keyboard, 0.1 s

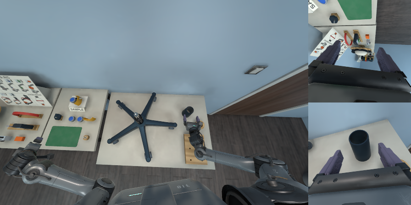R 300 828 191, 11 50 86, 99 0 -13, 93. L -702 648 -28, -65 71 26, -37 0 -93, 94. Base. Head -8 69. Camera 965, 0 93 36, 100 0 0

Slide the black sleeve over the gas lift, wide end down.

R> d1 f4 w7
